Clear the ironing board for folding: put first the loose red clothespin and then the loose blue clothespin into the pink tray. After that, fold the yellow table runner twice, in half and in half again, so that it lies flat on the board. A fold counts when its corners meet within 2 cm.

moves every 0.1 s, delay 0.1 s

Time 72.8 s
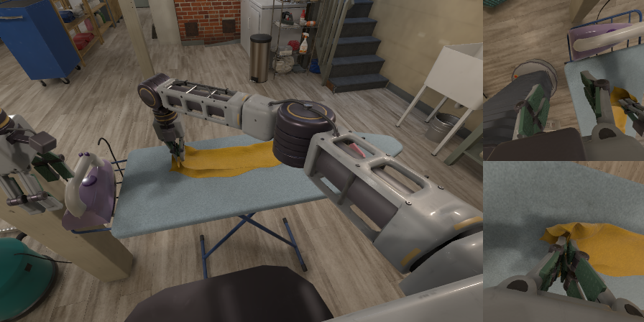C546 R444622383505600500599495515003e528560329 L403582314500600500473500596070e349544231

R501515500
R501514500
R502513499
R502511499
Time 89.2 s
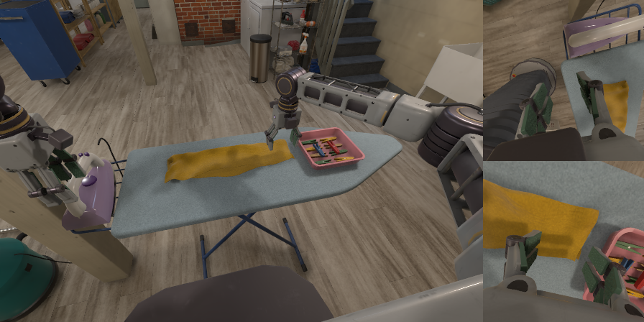C546 R536623401500600500597500522084e602560326 L407585320500600500473500596058e349544237

L534524549500502500500e521499559
L535523548501502500492e524498555
L535523548501502500500e528501554
L533524547501502500495
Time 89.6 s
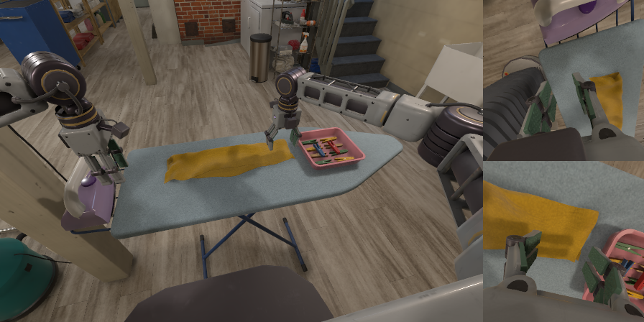C546 R535624401500600500597500522084e602559325 L421595340500600499476501597042e357543258

L528526544
L523530540502501500497
R499498499 L518532537
L515533534
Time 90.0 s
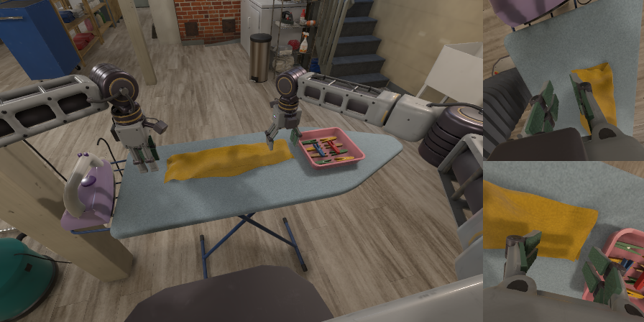C546 R535623401500600500597500522084e602560325 L432607358500600499478501598034e369546277

L514534533501500500497
L513534531501500500496
L511534526
L507532518
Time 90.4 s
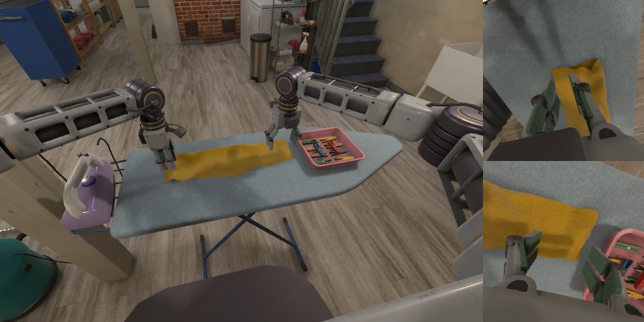C546 R535623401500600500597500522084e602560325 L438622373500600499478501598030e380553288

R500498498 L503527509
L499521503
L498513500
L498506500501500500503
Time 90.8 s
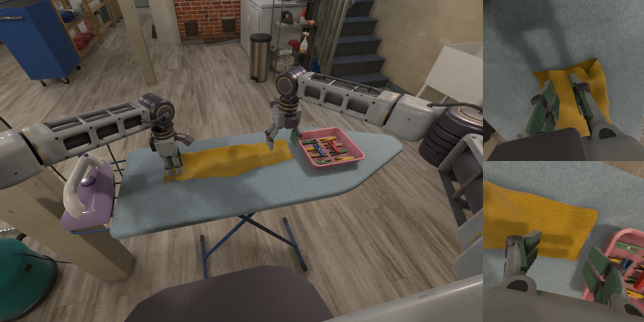C546 R535623401500600500597500522084e602559325 L439633377500600499478501597030e386559292

L499501503
L498500507501500500507
L498500509
L498500509
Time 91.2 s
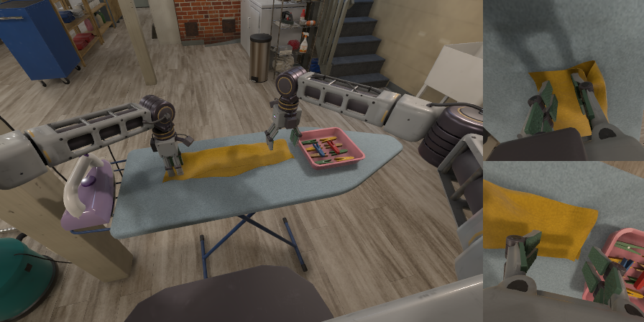C546 R535623401500600500597500522084e602560325 L439634379500600500478500597037e387559293

L498500508
L498499507
L498495504
L499488500500500500503
